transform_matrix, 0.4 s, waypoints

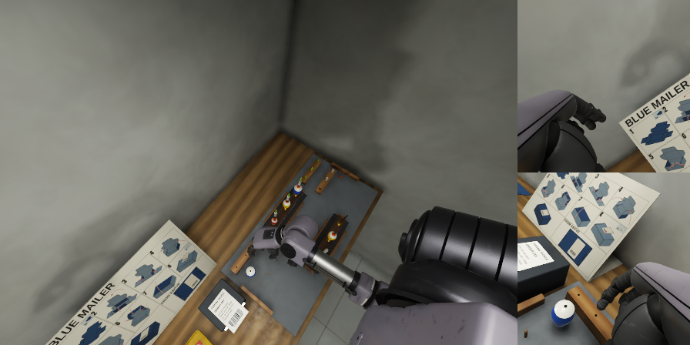R 284 -193 124, -8 20 -98, 92 38 0, 32, tips 15 14 124, 23 78 125, 5 43 74, -11 40 66, -27 38 60. L 450 340 395, 0 0 -100, -100 0 0, 96, tips 15 12 123, 26 -105 124, 5 -106 125, -16 -106 122, -40 -102 103. Base. Head -54 60. Camera 199 -54 987, 29 -40 -87, -81 -58 0
right matrix: -0.375 0.923 -0.080 0.284 0.902 0.384 0.198 -0.193 0.213 0.002 -0.977 0.124; gripper: 0.032; thumb: 0.015 0.014 0.124; index: 0.023 0.078 0.125; middle: 0.005 0.043 0.074; ring: -0.011 0.040 0.066; little: -0.027 0.038 0.060
left matrix: 0.000 -1.000 0.000 0.450 -1.000 0.000 0.001 0.340 -0.001 0.000 -1.000 0.395; gripper: 0.096; thumb: 0.015 0.012 0.123; index: 0.026 -0.105 0.124; middle: 0.005 -0.106 0.125; ring: -0.016 -0.106 0.122; little: -0.040 -0.102 0.103
base: 0.000 0.000 0.000
head: -0.948 1.052

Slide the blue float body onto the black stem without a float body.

right matrix: -0.680 0.718 -0.148 0.294 0.703 0.696 0.145 -0.133 0.207 -0.005 -0.978 0.100
left matrix: 0.000 -1.000 0.000 0.450 -1.000 0.000 0.000 0.340 0.000 0.000 -1.000 0.396
